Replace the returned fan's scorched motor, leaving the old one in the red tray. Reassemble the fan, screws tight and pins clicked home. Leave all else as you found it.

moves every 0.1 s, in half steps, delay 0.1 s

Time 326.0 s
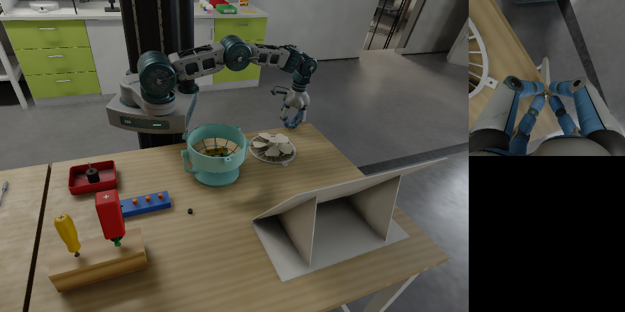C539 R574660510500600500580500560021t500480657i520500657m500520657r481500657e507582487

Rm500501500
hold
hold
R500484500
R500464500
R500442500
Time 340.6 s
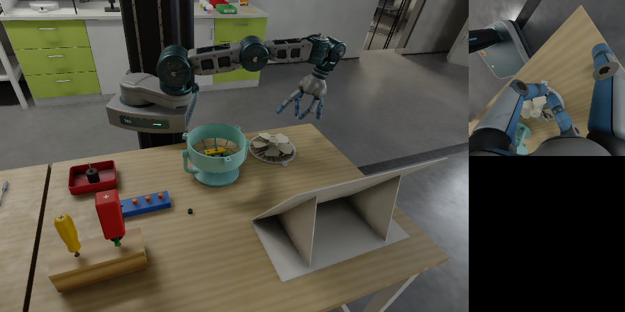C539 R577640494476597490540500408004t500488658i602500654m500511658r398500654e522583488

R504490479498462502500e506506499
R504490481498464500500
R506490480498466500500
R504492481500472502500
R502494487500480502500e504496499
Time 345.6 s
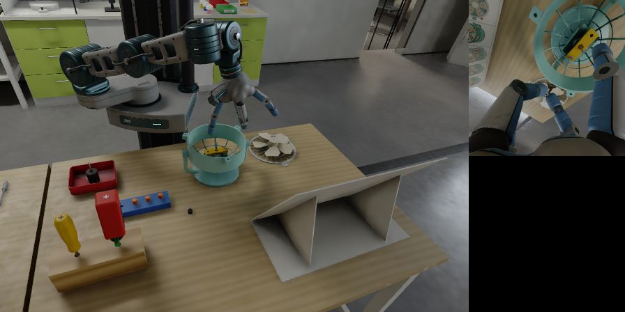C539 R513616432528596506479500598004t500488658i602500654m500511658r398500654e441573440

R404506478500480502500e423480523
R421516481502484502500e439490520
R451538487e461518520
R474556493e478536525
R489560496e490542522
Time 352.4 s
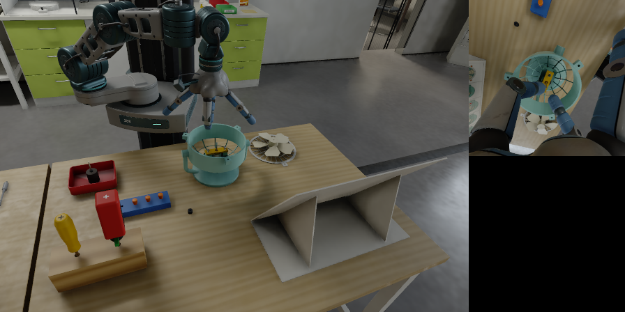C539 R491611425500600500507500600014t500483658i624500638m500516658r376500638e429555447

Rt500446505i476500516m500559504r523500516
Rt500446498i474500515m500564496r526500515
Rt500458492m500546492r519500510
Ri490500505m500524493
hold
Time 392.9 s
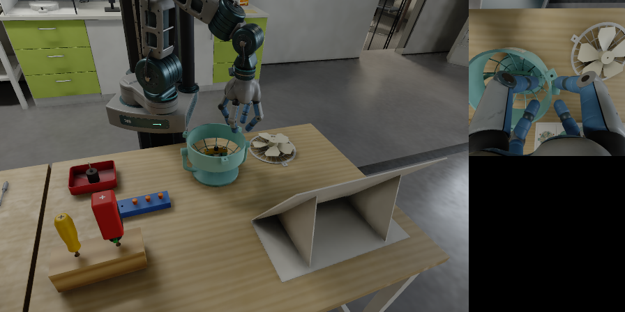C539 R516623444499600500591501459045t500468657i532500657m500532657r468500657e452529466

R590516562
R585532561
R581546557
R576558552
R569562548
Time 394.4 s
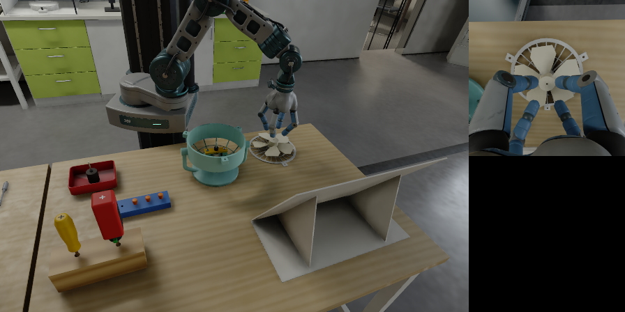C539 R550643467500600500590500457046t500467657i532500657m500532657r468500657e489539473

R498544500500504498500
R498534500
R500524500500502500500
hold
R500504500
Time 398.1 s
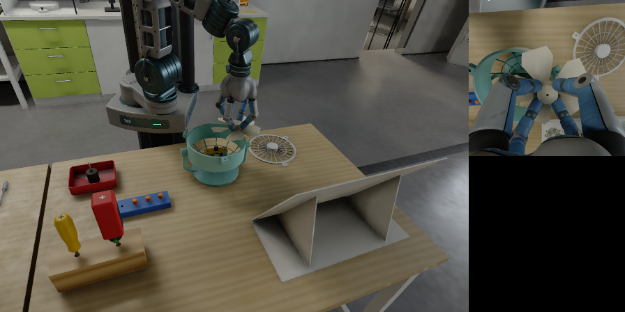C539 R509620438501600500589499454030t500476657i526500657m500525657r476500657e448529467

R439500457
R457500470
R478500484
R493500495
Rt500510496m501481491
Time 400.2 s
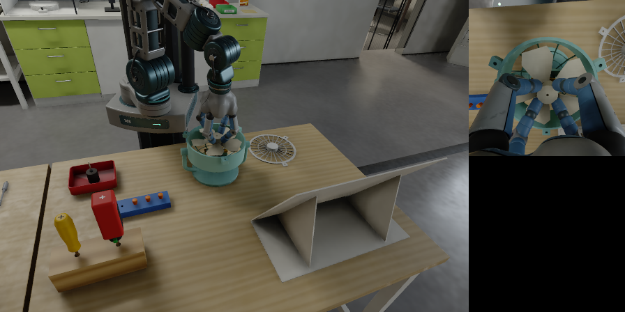C539 R497627430498600507589505454030t500476657i526500657m500525657r476500657e445529461

R500510500m502481491
R500510500m502481491
R500510500m502481491
R500510500m502481491
R500510500m502481491
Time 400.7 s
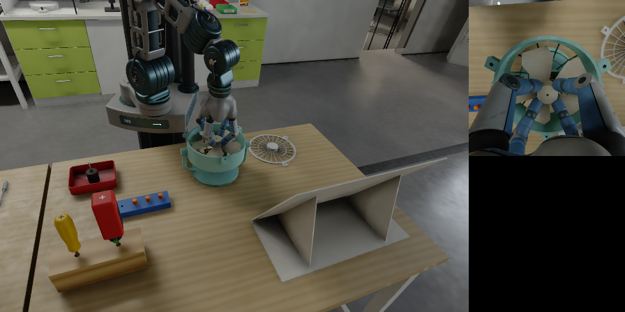C539 R497630430498600507589505454030t500476657i526500657m500525657r476500657e446529461

R500508500m502481491
R500508500m502481491
Rm502481491
R500502498m502481491
Rm502481491
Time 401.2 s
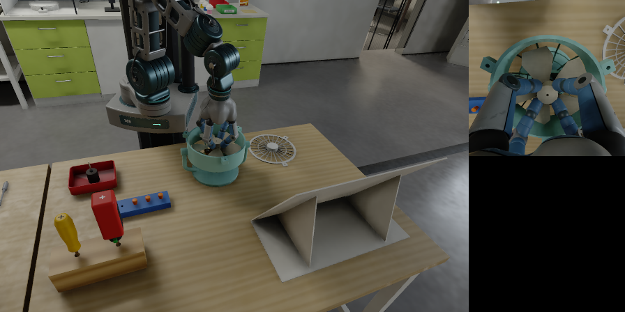C539 R497632430498600507589505455030t500476657i526500657m500525657r476500657e447529460

Rm502481491
R500500500t500508497i486500494m502486493r513500494
Rt500503499i495500498m501495498r504500498
Rt500499500i501500500m500501500r499500500
Rt500497500i503500500m500503500r497500500
Rt500496500i504500500m500504500r496500500
hold
Ri501500500
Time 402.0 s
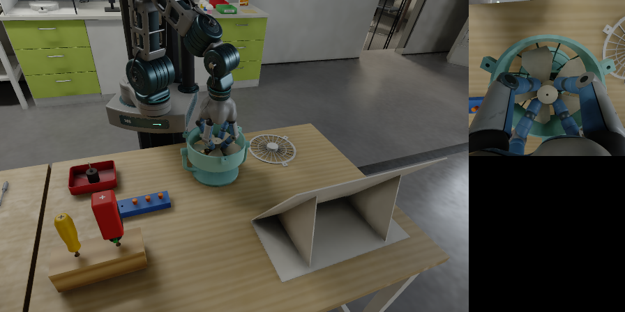C539 R497632430498600506589505454038t500472657i530500657m500529657r473500657e447529460

hold
hold
hold
R500488500493500497500
R503474504487500494500
R515454513489500496500r499500500
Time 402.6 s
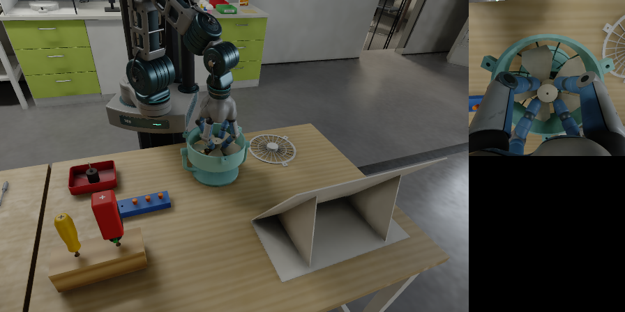C539 R497630429499600503589502454040t500471657i530500657m500530657r471500657e446529461

R531444524t500494500i505500500m500505500r494500500
R557464540500498502500r494500500
R576490552r495500500
R587502558500498500500m500502500
R587504560500496500500i501500500
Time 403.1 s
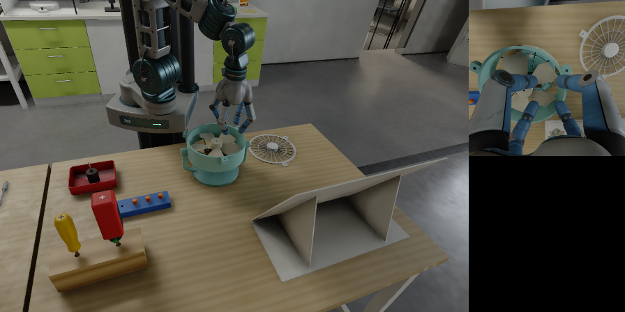C539 R510622439500600500589500455050t500465657i535500657m500535657r465500657e447529466

R583504561
R583506559
R578522556500498498500
R573542551500496498500
R566560544
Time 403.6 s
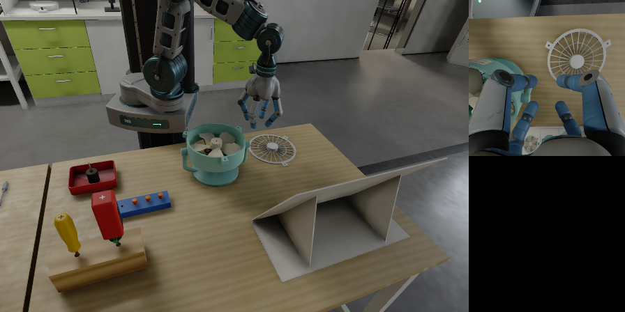C539 R532625455499600500590501457051t500465657i535500657m500535658r465500657e466531469

R559570541
R554574538502498498500
R552572537
R542558528500498498500
R528540519
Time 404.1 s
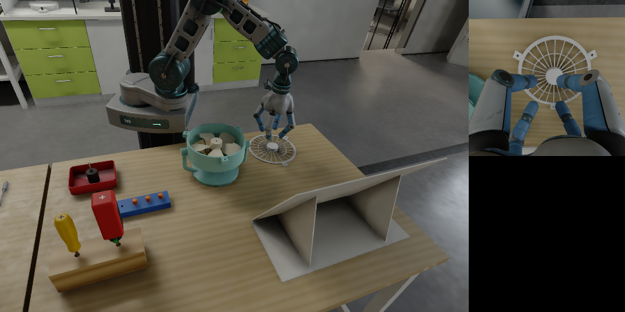C539 R547644465499600500591501459051t500465657i535500657m500535658r465500657e487537472

R514520507
hold
hold
R498498500
hold
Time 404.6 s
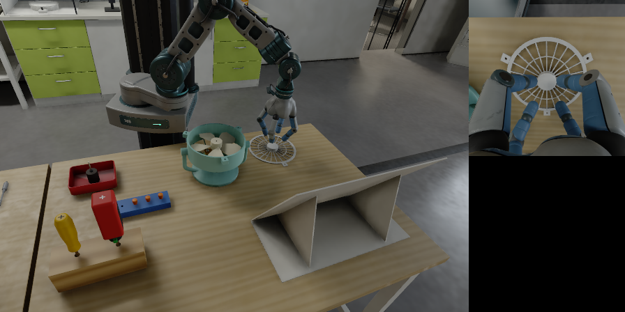C539 R550647467500600500591500459051t500465657i535500657m500535658r465500657e492540473

hold
R500522500
R498542500
R498548500
R500542500
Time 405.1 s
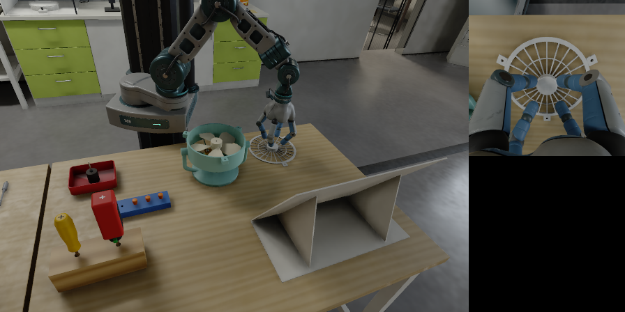C539 R550653467499600500591501459051t500465657i535500657m500535658r465500657e494542473

R500532500
R500524500
R498512500
hold
Rt500504500i496500500m500495500r504500500
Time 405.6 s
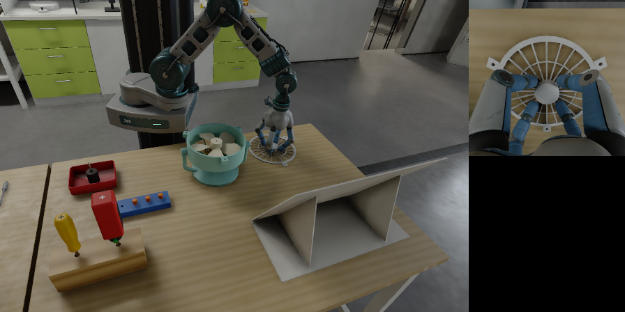C539 R550659467500600500591500459051t500465657i535500657m500535657r465500657e498545472

hold
Rt500504500i496500500r504500500
Rt500504500i496500500m500495500r504500500
Rt500504500i496500500r504500500
Rt500504500i496500500m500496500r504500500
Rt500499500i496500500m500501500r504500500
Rt500503499i496500498m500495498r505500498
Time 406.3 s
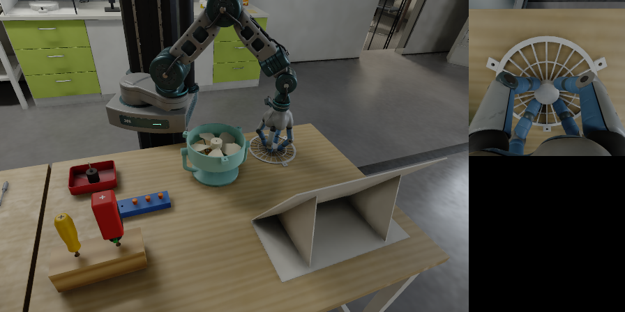C539 R550659467500600500591500459039t500471657i529500658m500529658r471500658e498545473

Rt500511495i485500493m500483493r516500493
Rt500518492i474500487m500473487r526500487
R500502500t500519491i471500485m500471485r529500485
Rr528500485
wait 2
R500474500
R498442498
R495412497
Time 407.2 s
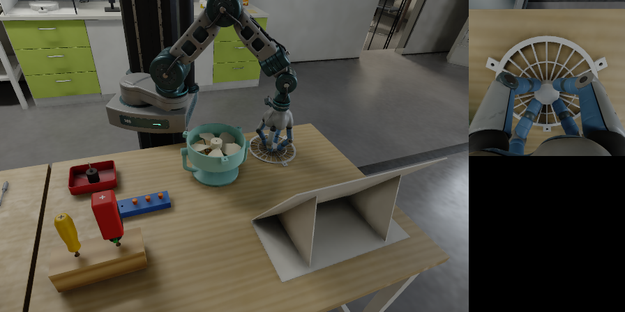C539 R550658467500600500591500459035t500473656i527500657m500527657r473500657e497544473

R491396494
R490390492
R484392489
R464408474500502500500
R443430458500504500500
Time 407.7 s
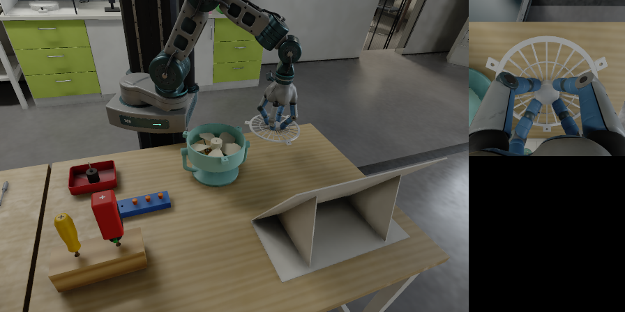C539 R547632465500600500591500459035t500473656i527500657m500527657r473500657e482535473

R422458444500504502500
R410482438500504502500
R408492435500504502500
R408492435500504502500
R408492437500504502500
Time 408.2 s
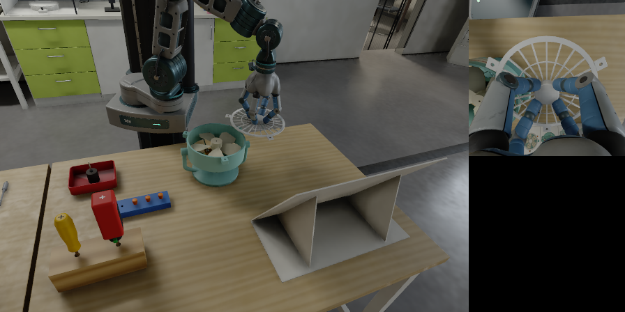C539 R527621451501600500590499456035t500473656i527500657m500527657r473500657e462530468

R408492437500504502500
R408492437500504500500e435498501
R413494440500504500500
R430494453
R450496465498502502500
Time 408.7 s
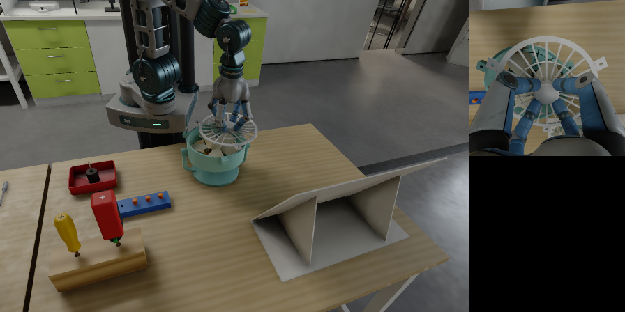C539 R503619435501600500588499453035t500473656i527500657m500527657r473500657e443529467

R474498483
hold
hold
hold
R500514500
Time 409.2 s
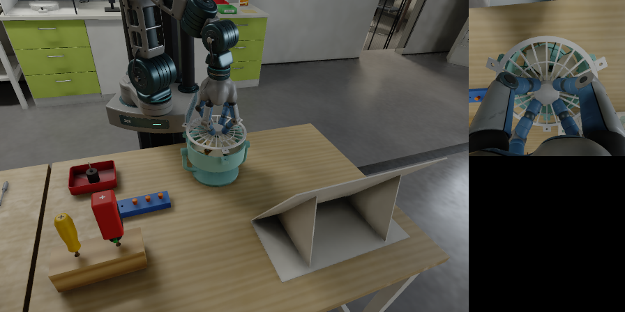C539 R497619430500600500588500453035t500473656i527500657m500527657r473500657e439529467

R500526500
R500528500
R500520500
R500516500
R500512500
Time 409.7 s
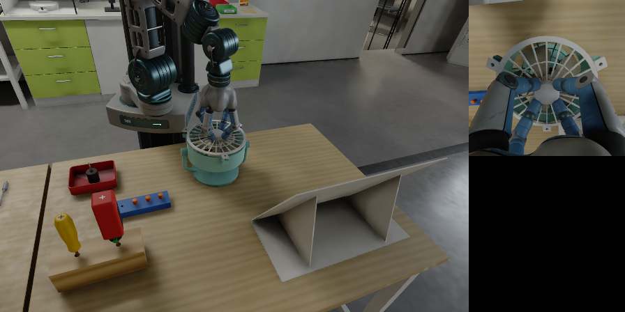C539 R497624430500600500588500453035t500473656i527500657m500527657r473500657e441529465

R500506500
R498502500
hold
hold
Rt500513495i479500490m500478490r522500490
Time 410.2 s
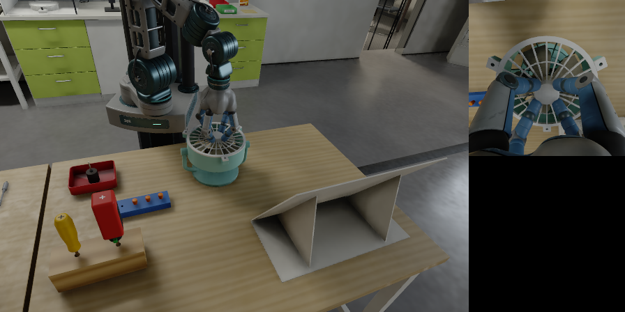C539 R497626430500600500588500452036t500472656i528500657m500527657r472500657e442529465

Rt500505498i493500497m500492497r508500497
Rt500499500i501500500m500501500r499500500
Rt500497500i503500500m500503500r497500500
Rt500495500i505500500m500505500r495500500
Rt500494500i506500500m500507500r493500500
Ri506500500m500507500r493500500
Rt500498501i506500501m500507501r494500501
Rt500499501r495500501
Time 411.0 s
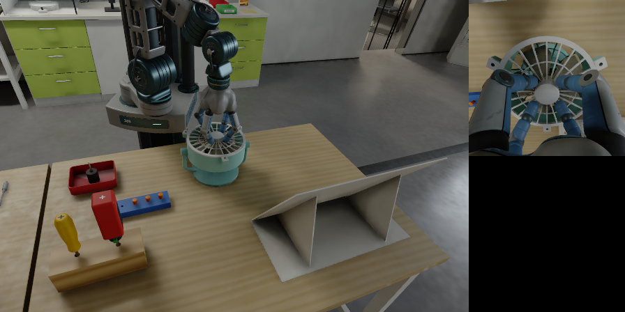C539 R497626430500600500588500452051t500465657i535500657m500535657r465500657e442529465

Ri502500500m500502500r498500500
Rt500502499i494500498m500493498r506500498
Rt500505498i489500497m500488497r511500497
hold
Rt500497502i504500502m500504502r497500502
Rt500495502
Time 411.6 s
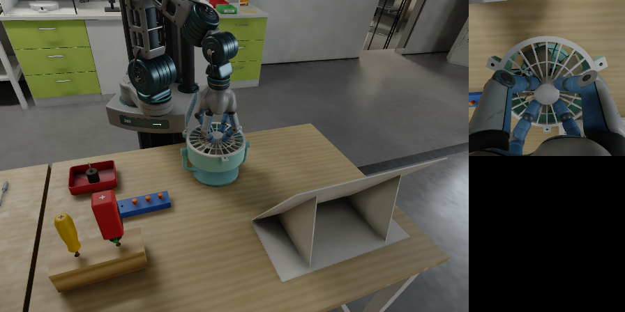C539 R497626430500600500588500452040t500469656i529500655m500529655r471500655e442529465

R500496500i507500502m500508502r493500502
R498478498t500497501i503500501m500503501r497500501
R493456493i501500500m500501500r499500500
R468458474
R443474450500498502500t500507500i494500500m500493500r506500500
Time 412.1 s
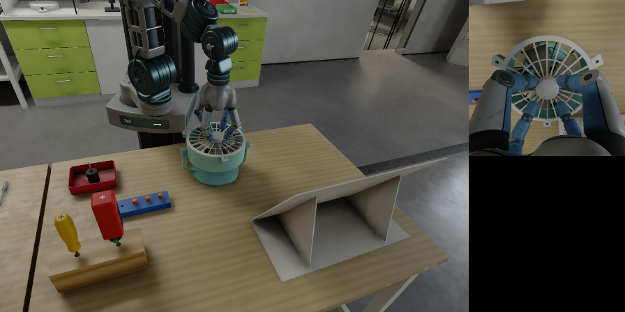C539 R496621429500600500588500452053t500464658i536500658m500536658r464500658e439529466

R426488437t500513500i488500500m500487500r512500500
R422496434500496500500t500513500i488500500m500487500r512500500
R420500436500496500500t500506500i490500500m500494500r507500500
R420502434t500504500m500495500r506500500
R422510436500498500500t500504498i497500498m500496498r504500498
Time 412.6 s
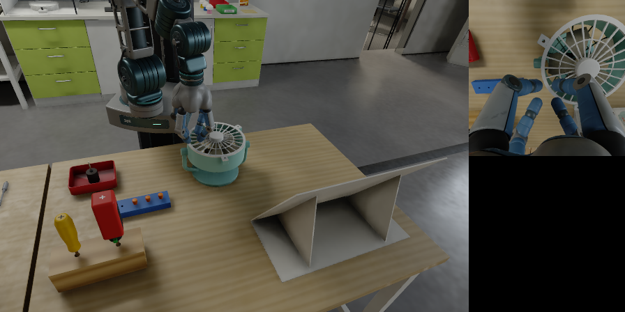C539 R478617414500600500589500455027t500477658i524500658m500524658r476500658e431529464

R424522437500496500500t500508497i492500496m500490496r509500496
R429538441t500501500i499500500m500499500r501500500
R436552445498498502500t500498501
R439562449498498502500m500503502
R441566450498498500500
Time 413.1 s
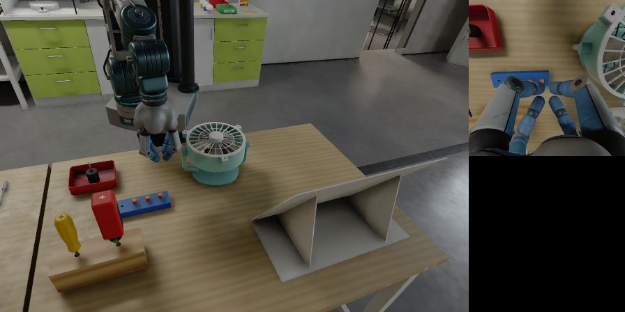C539 R458625398500600501590500457019t500481657i519500656m500519657r481500657e428529455

R442566452498498500500
R446564456498498500500
R457550466
R471534475
R485516487
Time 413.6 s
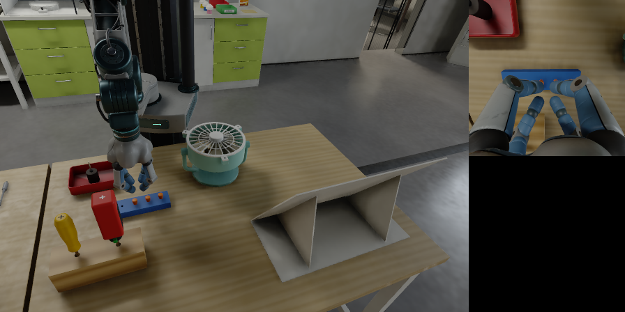C539 R444642386500600501591501459022t500480657i520500657m500520658r480500657e426532439

R495506497
hold
hold
R502518500500498500500
R502538500
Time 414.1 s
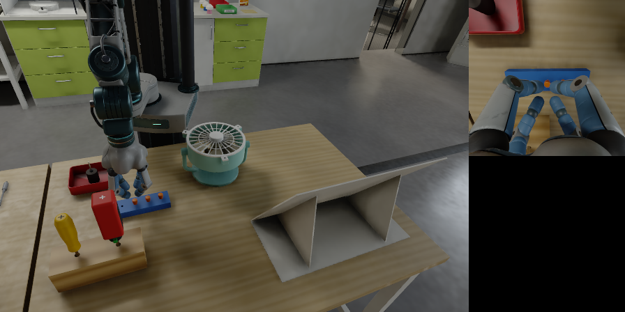C539 R442644384500600500591500459022t500480657i520500657m500520658r480500657e426532437

R502544500
R500538500
R500528502
R500522500
R500512500
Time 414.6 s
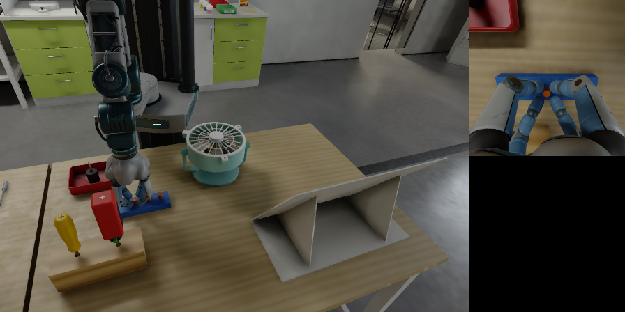C539 R442653384500600500591500460022t500480657i520500657m500520658r480500657e428535431

R500504500
Rt500505500i496500500m500496500r504500500
hold
Rt500505500i496500500m500495500r505500500
Rt500505500i496500500m500495500r505500500
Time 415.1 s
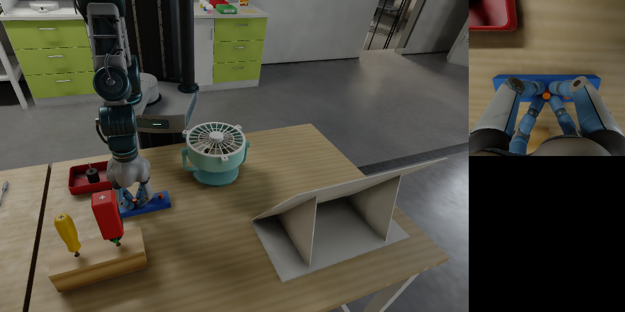C539 R442655384500600500591500460015t500483657i517500657m500517657r482500657e428535430

Rt500505500i496500500r505500500
Rt500499500i496500500m500501500r500500499
Rt500503498i496500498m500495497r504500497
Rt500507496i491500495m500489494r510500494
Rt500511495i487500492m500484492r516500492
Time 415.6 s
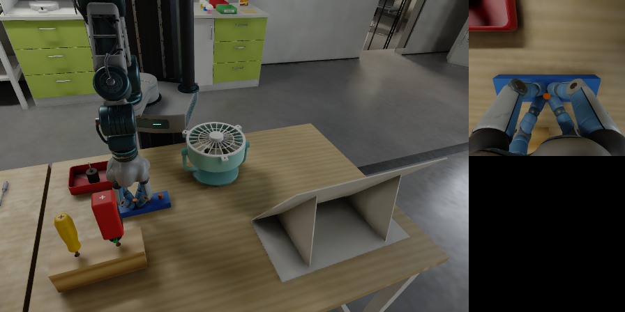C539 R442655384500600500591500460011t500486658i514500658m500516658r484500657e428535430

Rt500510495i486500492
Rm500485492
hold
hold
R500478500
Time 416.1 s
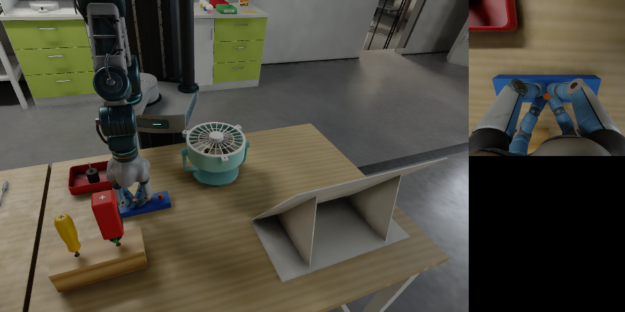C539 R442655384500600500591500460008t500487657i513500657m500514657r486500657e428535430

R502452502
R518430507
R535422513
R557424519
R572432525
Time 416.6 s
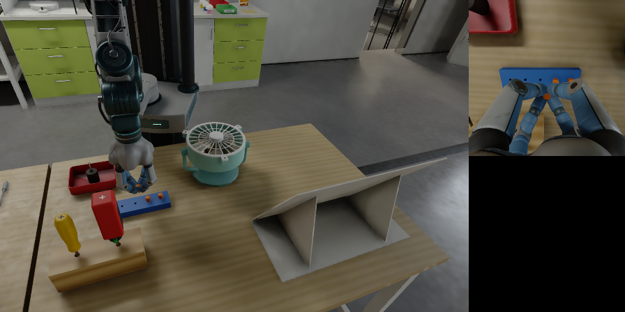C539 R447640386500600500591500459008t500487657i513500657m500514657r486500657e427532439

R581438529
R585440528
R583438528
R583440528
R585446530
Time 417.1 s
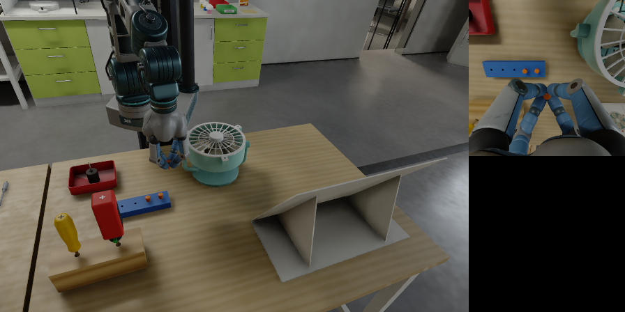C539 R469623394500600500591500459008t500487657i513500657m500514657r486500657e433530450

R590456531
R594470532
R596484534
R594494534
R585502530500500498500
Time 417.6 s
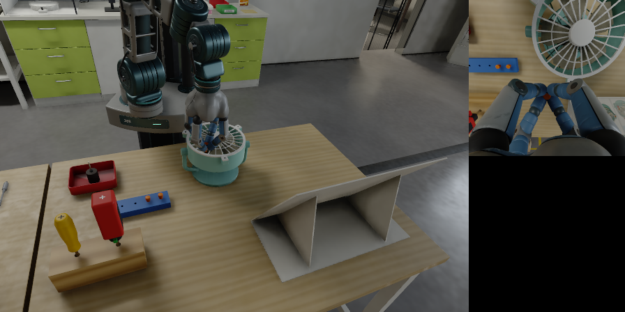C539 R493614402499600500591501459008t500487657i513500657m500514657r486500657e443530452

R557518521
R529530511
R509522502
hold
R500500500
